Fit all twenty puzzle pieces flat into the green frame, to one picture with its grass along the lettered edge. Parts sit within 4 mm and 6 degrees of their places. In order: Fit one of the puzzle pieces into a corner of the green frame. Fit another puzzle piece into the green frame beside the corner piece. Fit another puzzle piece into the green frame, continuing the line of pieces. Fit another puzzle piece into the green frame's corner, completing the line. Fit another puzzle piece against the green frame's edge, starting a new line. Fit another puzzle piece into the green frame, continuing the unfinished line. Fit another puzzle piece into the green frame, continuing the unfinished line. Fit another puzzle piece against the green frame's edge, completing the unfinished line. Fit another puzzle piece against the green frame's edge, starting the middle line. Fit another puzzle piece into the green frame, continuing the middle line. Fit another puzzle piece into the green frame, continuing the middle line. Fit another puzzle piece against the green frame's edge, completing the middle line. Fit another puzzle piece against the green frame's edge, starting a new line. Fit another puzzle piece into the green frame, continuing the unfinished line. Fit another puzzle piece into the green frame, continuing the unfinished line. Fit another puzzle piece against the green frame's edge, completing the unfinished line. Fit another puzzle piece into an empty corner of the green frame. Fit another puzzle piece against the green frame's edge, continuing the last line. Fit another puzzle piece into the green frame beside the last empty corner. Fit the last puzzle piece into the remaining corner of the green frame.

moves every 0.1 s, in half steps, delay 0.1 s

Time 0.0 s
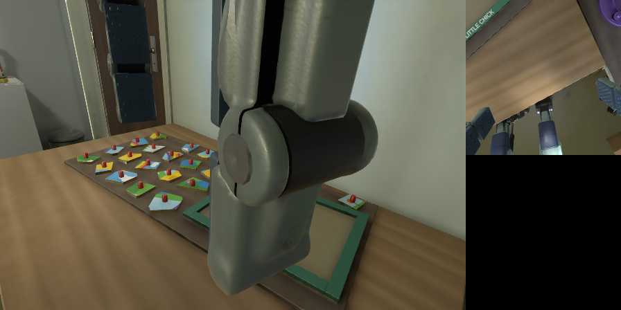C524 R497513276500600500552500415138e421398271

hold
B505501506
B517503520
B532505538
B544508553
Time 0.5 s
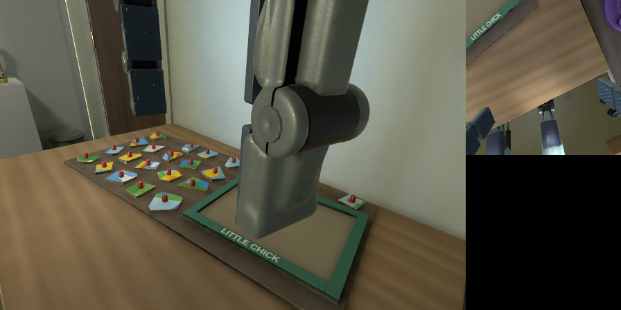C524 R501513287500600500557500418138e426398278

B551510561
B550510559
B544508552
B533506540
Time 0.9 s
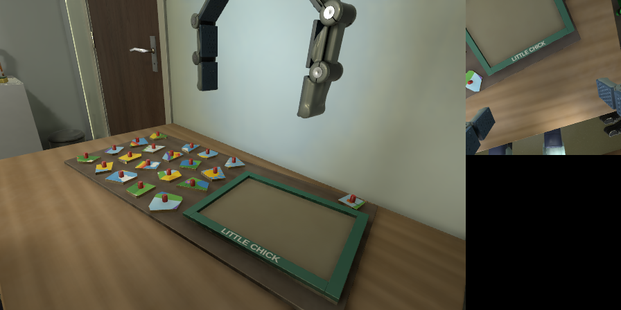C524 R511513323500600500570500429138e439398301

B516503520
hold
hold
hold
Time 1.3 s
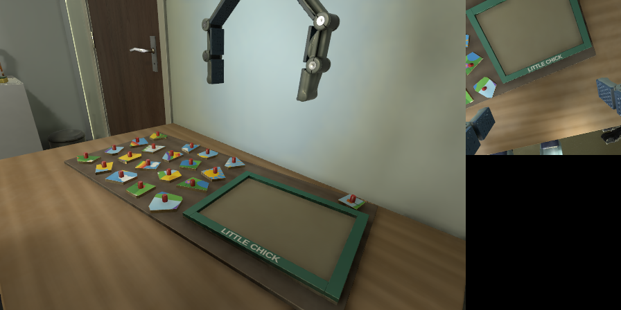C524 R512513330500600500573500431138e440398305

hold
hold
R491512519500500500460
R481530543500498500460
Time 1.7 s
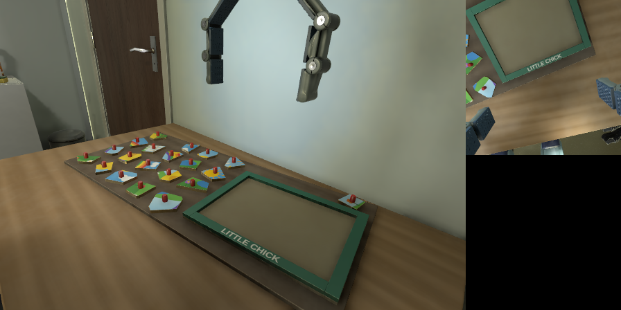C524 R511514331500600500573500431137e440398306

R467550575500496500460
R458566599500494500460
R451574611500494500460
R453574610502494499460
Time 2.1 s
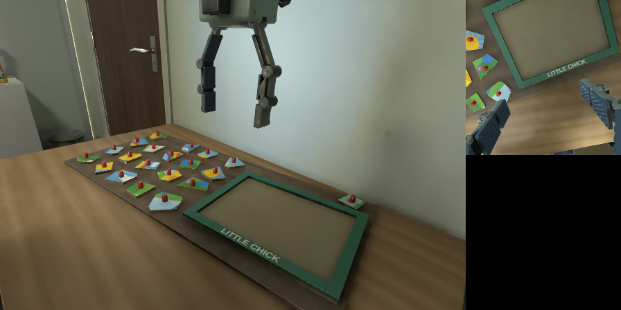C524 R504525348499600499575500434095e443401312

R451574611502494499460
R451572611502494499460
R451574614502494499470
R451574611
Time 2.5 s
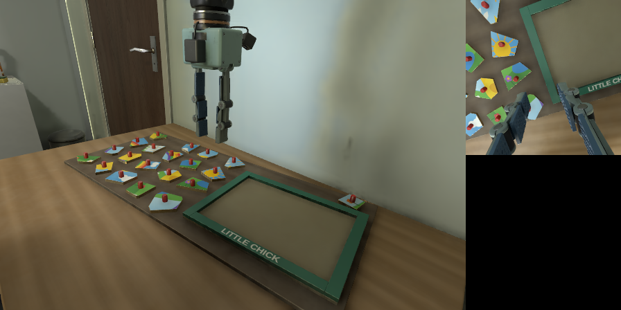C524 R492544375500600499578500437030e449411331

R451574611503496500500
R453572610503494500500
R455570606502494499500
R459566598502494499500
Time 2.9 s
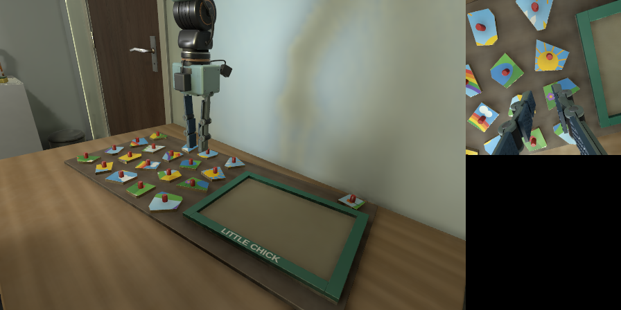C524 R482558396499600499580500440029e449421345

R469552574
R481534543
R492516520
hold
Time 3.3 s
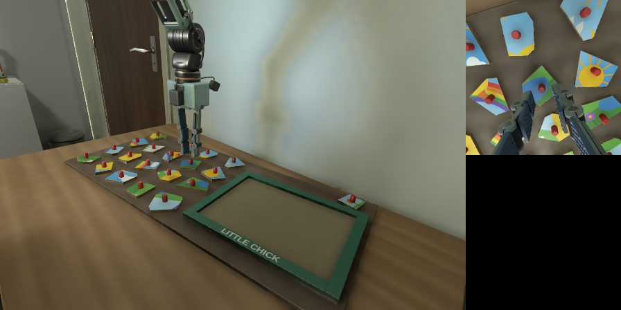C524 R476568410500600500581500441029e447433358

hold
hold
hold
R502514499
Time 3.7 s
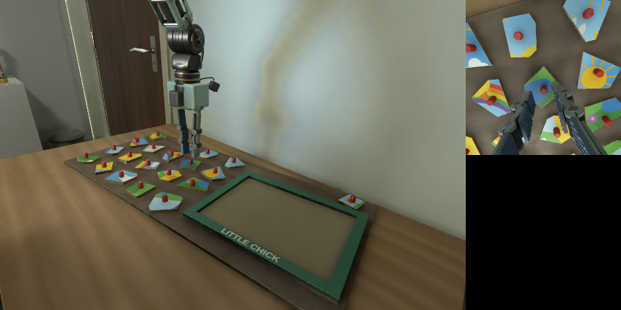C524 R476568410500600500581500441029e447433357

R503528500
R503530500500498500500
R502520499
R500510500
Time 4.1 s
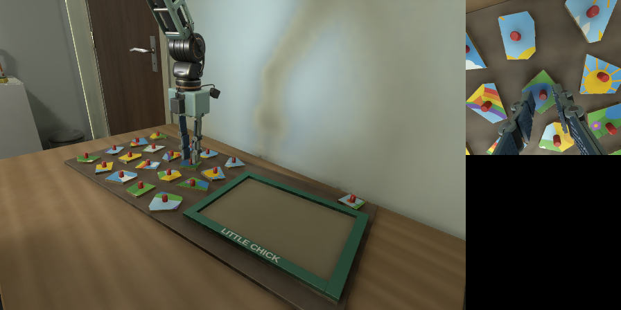C524 R476573410500600500582500442029e449436359

R500506500502500499471
hold
hold
hold
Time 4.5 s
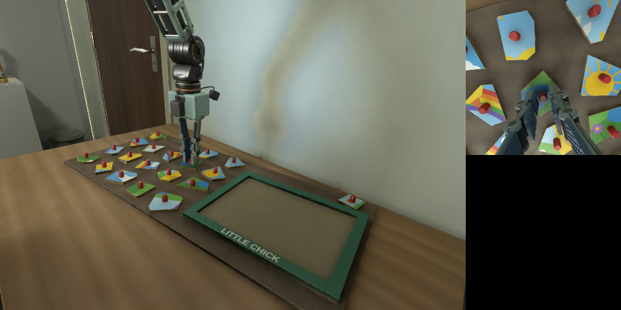C524 R476574410500600501582500442013e449437359

hold
hold
R500496500
R500476500
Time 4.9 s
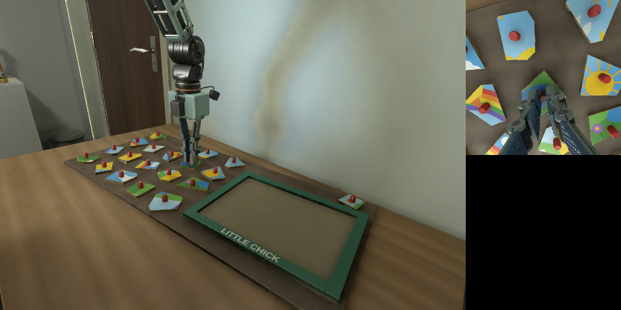C524 R476574410500600501582500442011e449437359

R502456496
R513454481498504501500
R529462462498506501500
R552476431501510502500
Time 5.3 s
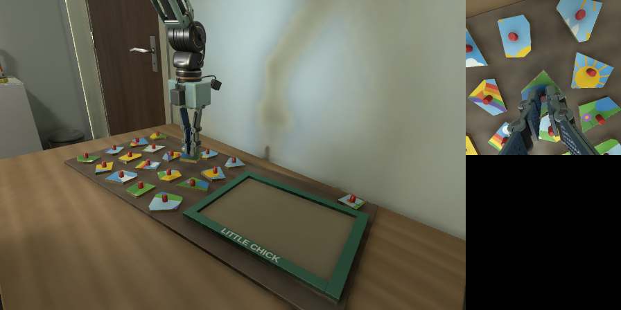C524 R479565406500600501580500440011e449430354

R570488406501512502500
R580494391498514501500
R579496394498516501500
R579498394499516498500
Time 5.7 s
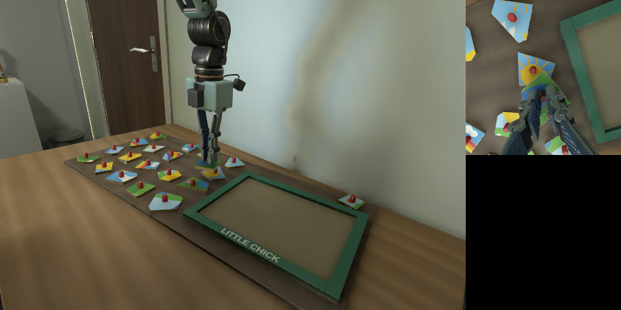C524 R496563385499600501574501432011e458425342

R580498391499514498500
R579500394498514501500
R578500395498514501500
R578502395499514498500
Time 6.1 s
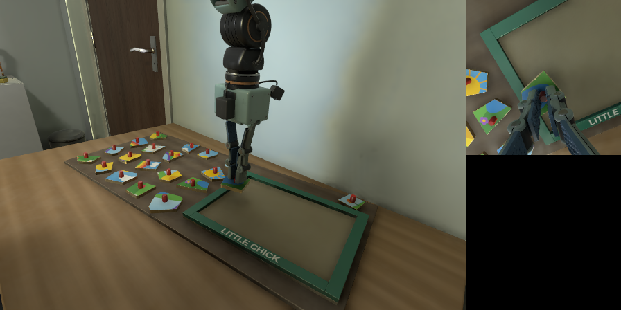C524 R513563362499600501566501425011e467425330

R577502394499516498500
R578502395500516500500
R579504394500514500500
R579504397499514498500
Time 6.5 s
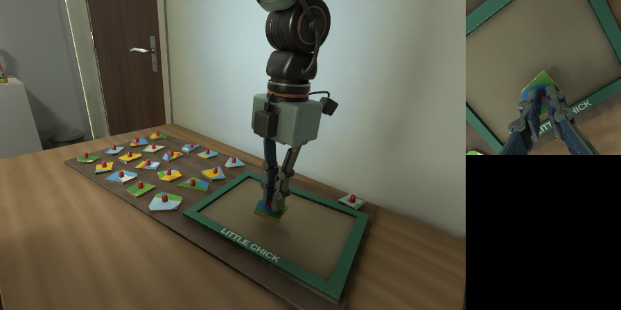C524 R530564339499600501557501418011e476427318

R569506407499514498500
R552508431499510498500
R531514458
R516522481499502498500
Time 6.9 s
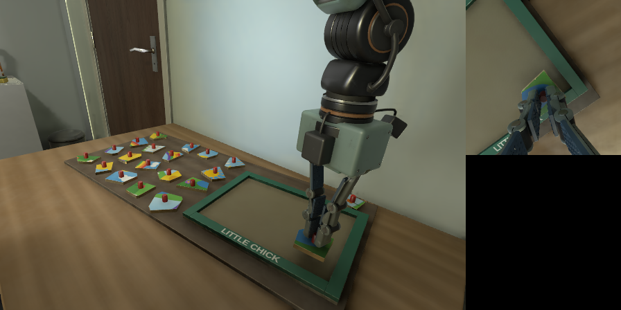C524 R542566323500600501551501414011e482432310

R505526494
R500518500
hold
hold
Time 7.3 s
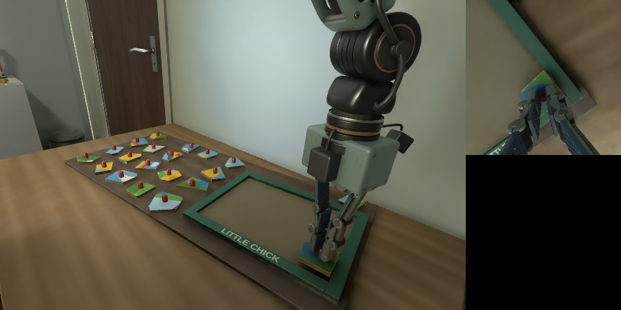C524 R542569322500600500551500414011e483435310

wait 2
R500502500
R499504498
R499510498503498500500
R500514500
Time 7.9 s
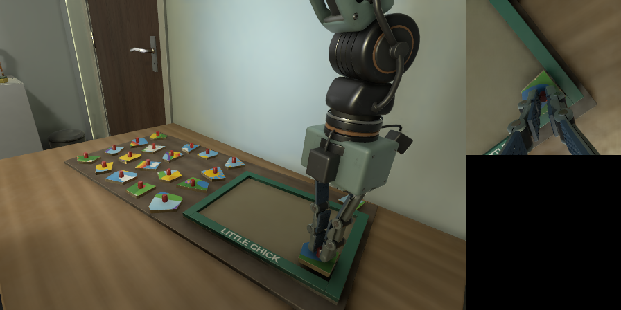C524 R542570322500600500551500414011e483435310

R502514499500500500500
R500512497
hold
hold
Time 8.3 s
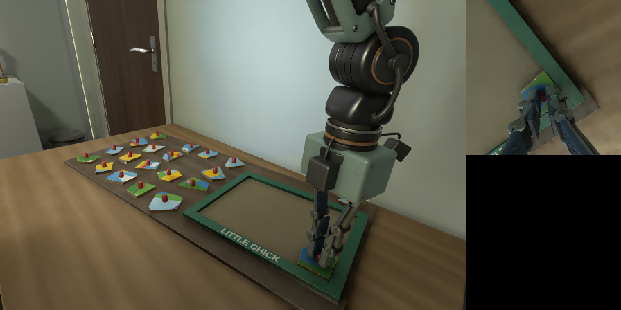C524 R542573322500600501551501414011e485437309

R499502498
hold
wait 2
R500502500500500500517
hold
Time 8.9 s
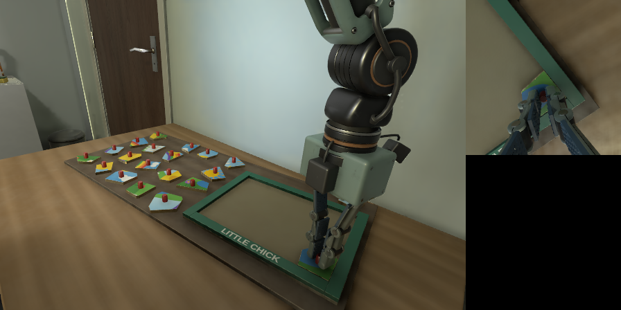C524 R542573322500600501551501414011e485437309

hold
hold
R500498500
hold
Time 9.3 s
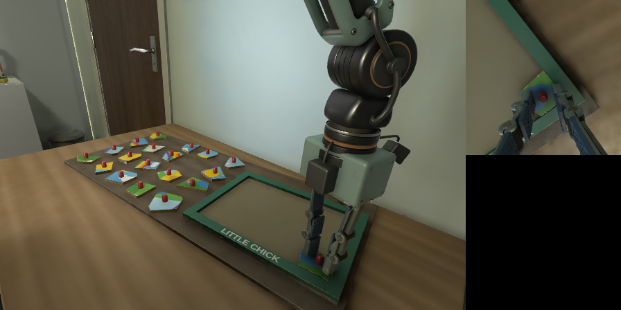C524 R542573322500600501551501414028e485437309

R500488500
R500470500
R507464510502498499500
R519478523505494497500
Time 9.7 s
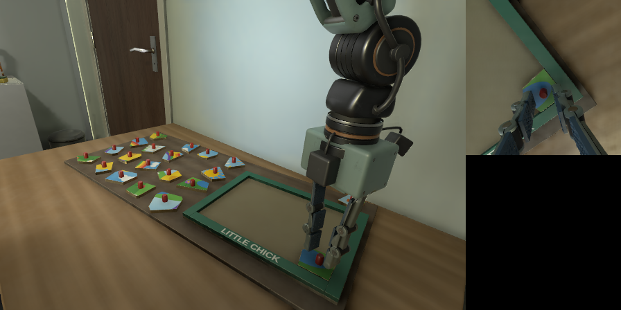C524 R543568322501600501552501414028e483434309

R535492546508488494500
R552496569511482492500
R564494587513478488500
R567496590512476486500
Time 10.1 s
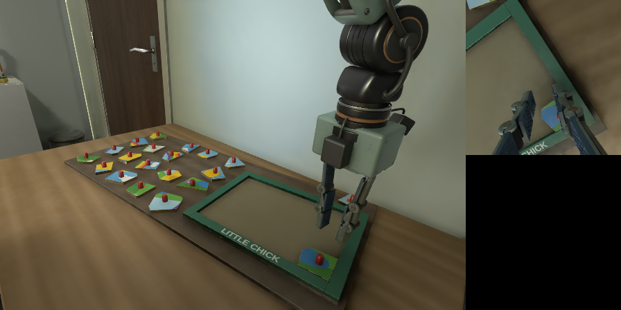C524 R551566334505600508560504420028e484437309

R567498590514476485500
R567502590514478485500
R566504588513478483500
R564506587512478482500
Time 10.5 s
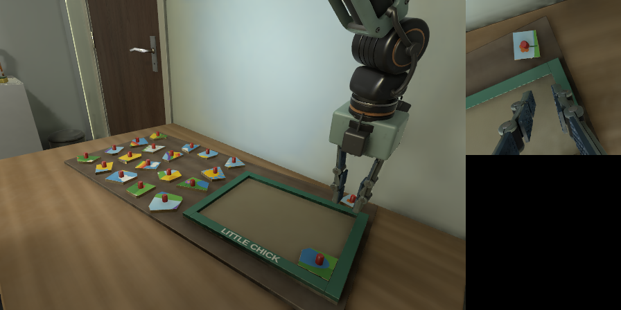C524 R567566356513597520575504434028e490450313

R553510570511482485500
R538516549507488490500
R523516528504494492500
hold
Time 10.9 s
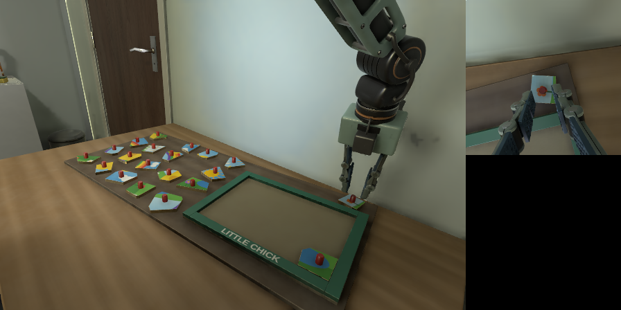C524 R576569367518595527581501441028e493461316

hold
hold
hold
R501510502502498499500
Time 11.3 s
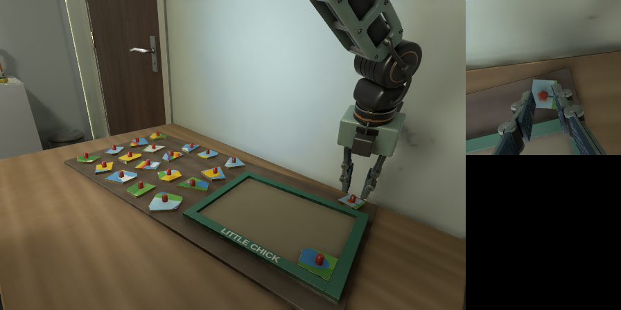C524 R576569367519594527581500442028e492461316

R501520502
R501522502
R501514502
R498508501
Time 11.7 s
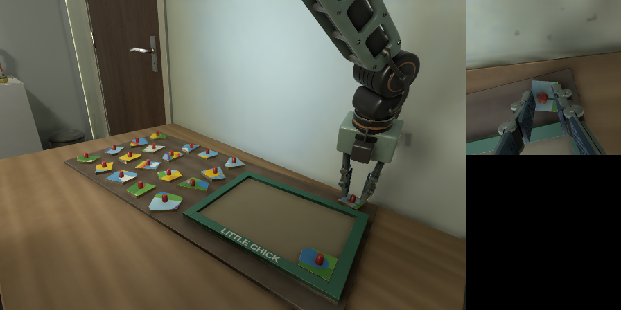C524 R576573368519594528582501442028e493464316

R500504500500500500472
hold
hold
hold
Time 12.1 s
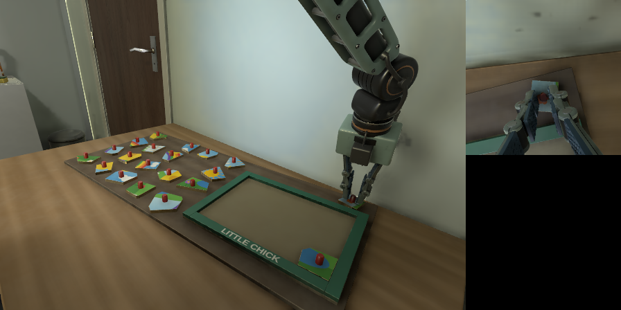C524 R576574368519594528582501442011e493464316

hold
hold
R500496500
R499478498
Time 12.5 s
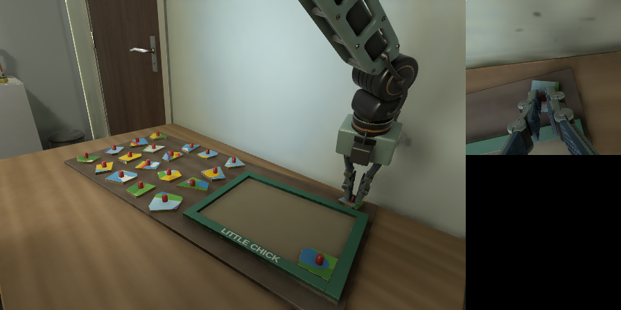C524 R576574368519594528582501442010e493464316

R498456497500502500500
R489452488500514500500
R480460475500526500500
R464474457501546502500
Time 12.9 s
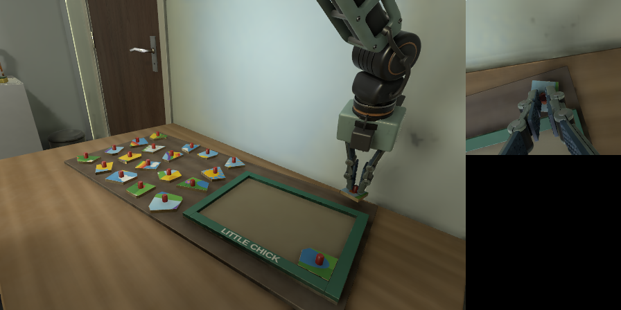C524 R574565365522594526575500434010e490452315

R451486439500562503500
R443494430500570503500
R442496429498574501500
R446500431498572501500
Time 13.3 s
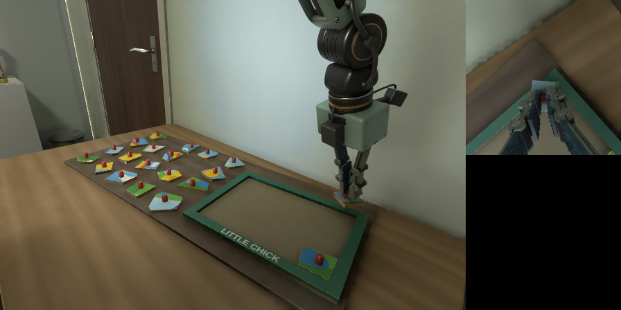C524 R562562351532594513535502406010e480436321

R446502431498572504500
R447504432498568504500
R450508440498564501500
R461514456498548501500
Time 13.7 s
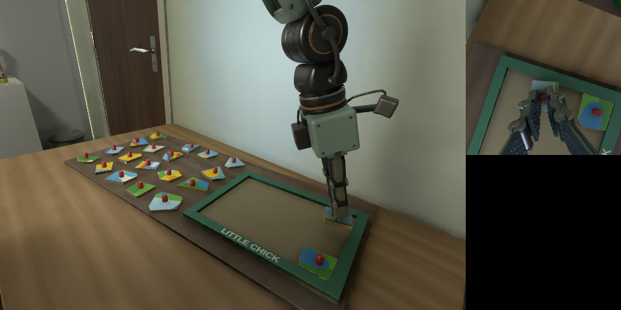C524 R551563336533594497484502401010e470430333

R477518472498530501500
R491526487498514501500
R497530495
R500520503
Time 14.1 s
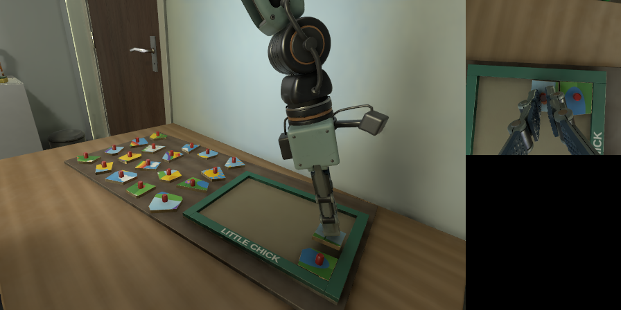C524 R548568332531595491470501405010e470434337

hold
hold
hold
R500502497498498501500
R500504497498496501500
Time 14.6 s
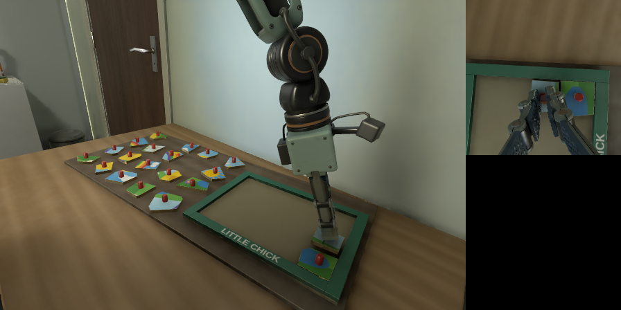C524 R548569333531595491470501405010e470434337

R500510497
R500512500
R500514497
R499512496
